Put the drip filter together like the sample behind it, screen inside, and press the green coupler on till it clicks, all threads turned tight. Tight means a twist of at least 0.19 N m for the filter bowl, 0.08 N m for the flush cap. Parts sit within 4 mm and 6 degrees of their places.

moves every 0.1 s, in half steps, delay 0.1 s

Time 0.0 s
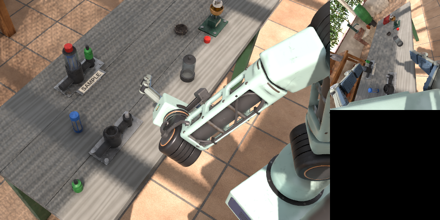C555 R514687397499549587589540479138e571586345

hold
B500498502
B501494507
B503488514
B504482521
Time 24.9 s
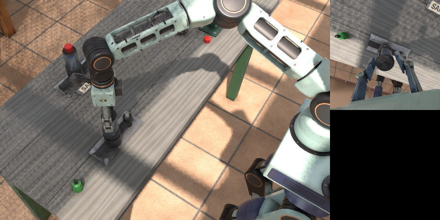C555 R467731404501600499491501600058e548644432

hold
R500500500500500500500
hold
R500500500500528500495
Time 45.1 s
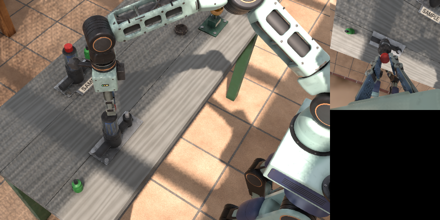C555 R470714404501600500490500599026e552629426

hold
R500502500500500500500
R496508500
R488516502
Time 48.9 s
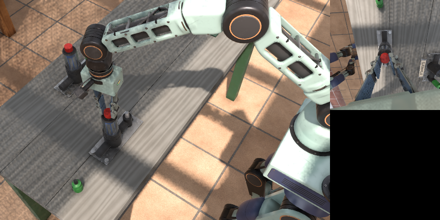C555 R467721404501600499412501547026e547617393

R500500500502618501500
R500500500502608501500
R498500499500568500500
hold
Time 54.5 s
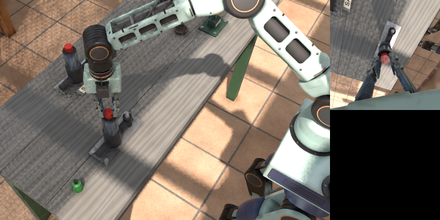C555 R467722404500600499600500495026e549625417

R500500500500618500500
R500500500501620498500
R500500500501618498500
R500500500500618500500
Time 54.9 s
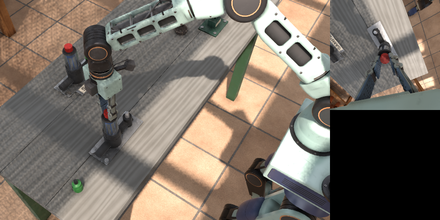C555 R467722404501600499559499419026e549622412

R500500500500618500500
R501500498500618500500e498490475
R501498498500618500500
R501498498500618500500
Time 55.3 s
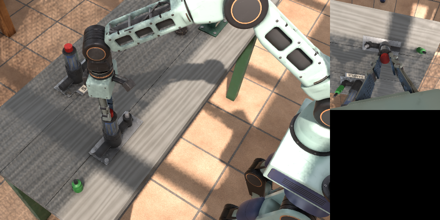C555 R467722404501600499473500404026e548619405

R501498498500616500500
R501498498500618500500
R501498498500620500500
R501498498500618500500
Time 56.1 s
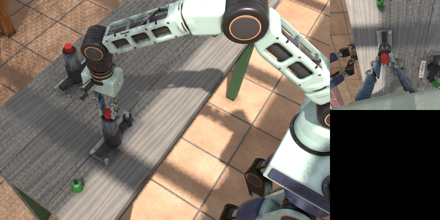C555 R467722404501600499411501546026e546617393

R501498498500618500500
R501498498500608500500
R501498498500568500500
hold
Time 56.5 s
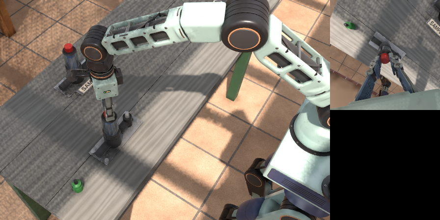C555 R467722404500600499479501598026e546617386

hold
hold
R500498500500500500516
hold
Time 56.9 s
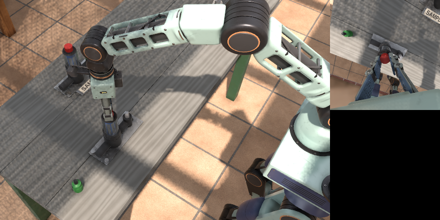C555 R467722404500600499490501599026e545617385

R500498500
hold
R500500500500472500500
R500502500500426500500
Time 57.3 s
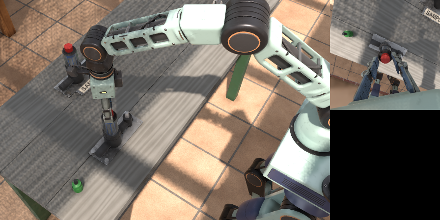C555 R467722404500600499490501600042e546617385

R501502503501394498500
R499500502501382498500
R500500500498382499500e504500537
R500500500498382499500
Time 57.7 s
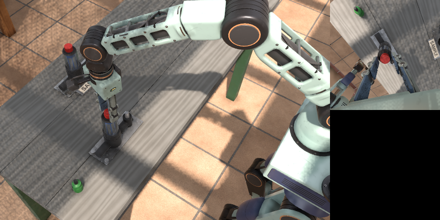C555 R467722404501600500428501569042e546617390

R502500501500382500500
R501500498500382500500
R500500500500382500500
R499502502500382500500
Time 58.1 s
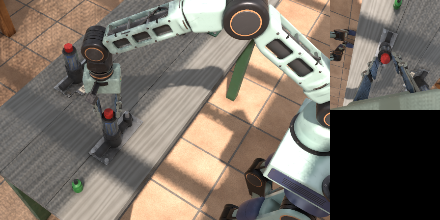C555 R467722404501600500401501487042e547617397

R500500500498380499500e504508537
R500500500498382499500
R499500502500384500500
R500502500500382500500
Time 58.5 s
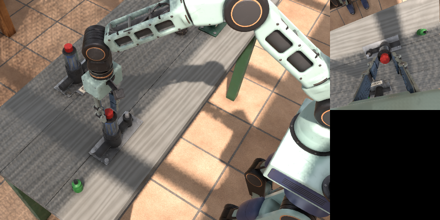C555 R467722404501600499448500414042e548619404

R501500498500382500500
R500500500500382500500
R500500500500380500500e503516534
R500502500500382500500
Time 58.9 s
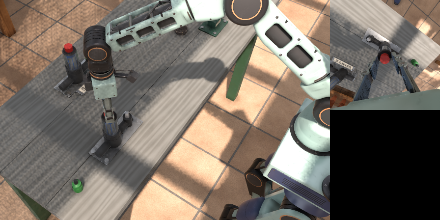C555 R467722404500600500535500406042e549621409

R500500500500382500500
R500500500500380500500
R500500500500382500500
R500500500500382500500
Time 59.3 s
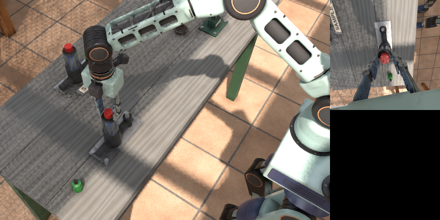C555 R467722404500600500595500469042e549624416

R500502500500382500500e500524530
R500502500500382500500
R499502502500382500500
R500500500500382500500
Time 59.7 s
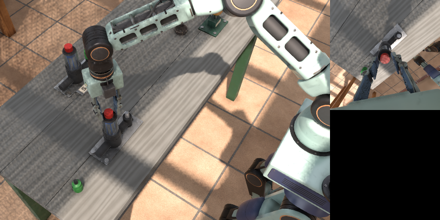C555 R467722404500600499584500555042e550629422

R500500500500382500500
R500500500500382500500
R500500500500408500479e499522517
R501500498500456500500
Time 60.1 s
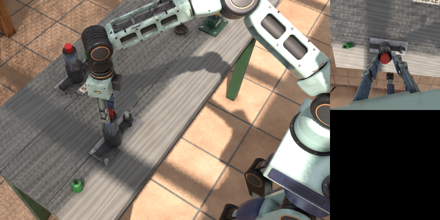C555 R467722404500600499510501600042e549633426

R500500500500490500500
hold
hold
hold
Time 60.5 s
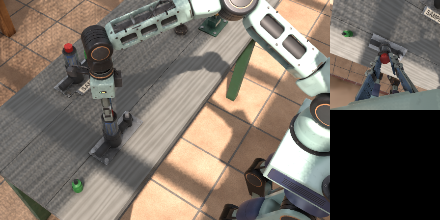C555 R467722404501600499490501599026e549635427

R501500498500526500500
R501500498500572500500
R501500498500602500500
R501500498500610500500
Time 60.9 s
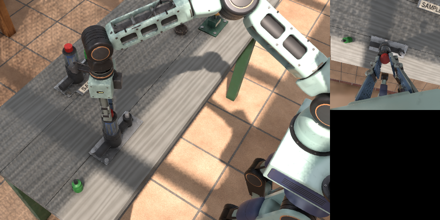C555 R467722404500600499516501599026e550633426

R501500498500614500500
R501500498500614500500e499484482
R501500498500614500500
R500500500500612500500
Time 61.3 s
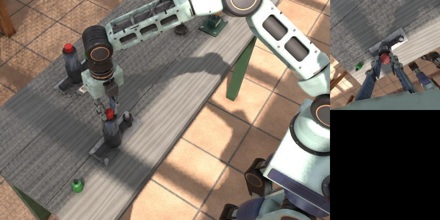C555 R467722404500600500585500553026e550629422

R501500498500614500500
R500500500500614500500
R501500498500614500500
R500500500500614500500
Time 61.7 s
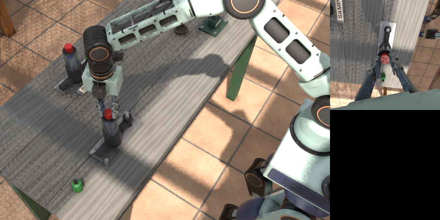C555 R467722404500600499596500471026e549624416

R500500500500616500500
R500500500500614500500e497488477
R500500500500614500500
R500500500500612500500
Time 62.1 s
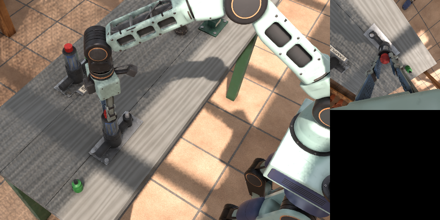C555 R467722404500600500539499408026e549621410

R500498500500614500500
R500498500500612500500
R500498500500612500500
R500498500500614500500e497496477
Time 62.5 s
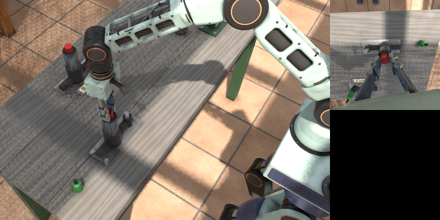C555 R467722404501600500456500410026e548619404

R500498500500614500500
R500498500500612500500
R500498500500612500500
R500498500500614500500
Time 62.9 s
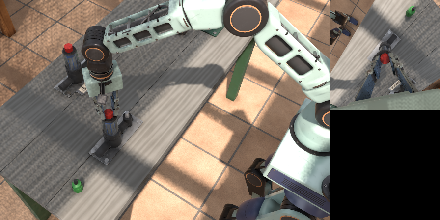C555 R467722404501600499403501475026e547618398

R501498498500614500500
R501498498500614500500
R501498498501612498500
R501498498501616498500
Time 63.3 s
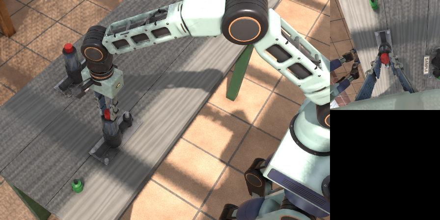C555 R467723404501600499418501557026e546618392

R501498498500616500500e497500477
R501498498500614500500
R501498498500586500500
R501498498500544500500
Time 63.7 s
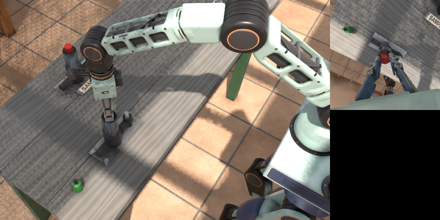C555 R467723404501600499490501600026e545618386

R501498498500514500500
hold
hold
R501498498500502500515
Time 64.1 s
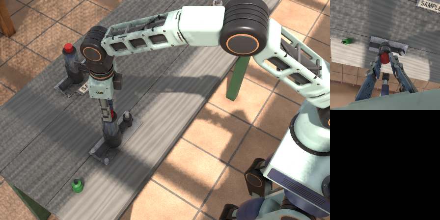C555 R467723404500600499509501600026e545618384

hold
hold
hold
hold
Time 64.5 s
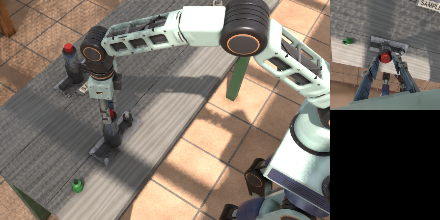C555 R467722404500600499510501599041e545618384

hold
R499492502500488500500
R499480502500470500500
R498470495500442500500
R495468487501412503500
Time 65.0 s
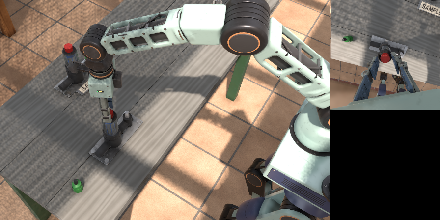C555 R467720404500600499500501600041e546617385

R488484473502394510500
R479510458504390515500
R473530447507388518500
R471538442511386520500
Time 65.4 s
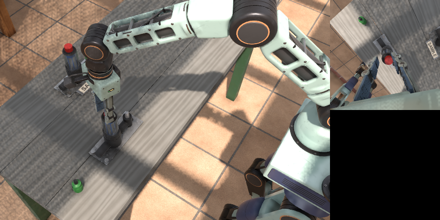C555 R464717398494600499432496573041e549614387

R472538440515386522500
R473538442516390522500
R472538440521390522497
R473538442527392523497
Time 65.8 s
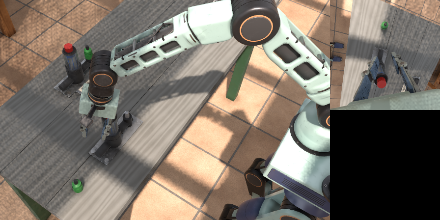C555 R458726385479598498402479496041e549614389

R473538442531394524500
R472540440535392524500
R471538442538396523500
R473538441542398525500
